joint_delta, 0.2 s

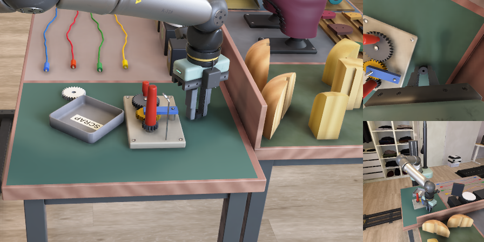R joints 37 69 64 78 -63 71 -85, 662 -42 17, 0 -1 -100, 90 44 -1, 21. Torso joints 454. Camera 426 -1066 642, 17 83 -53, 99 -15 8

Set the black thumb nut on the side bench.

R500500500499500500500513
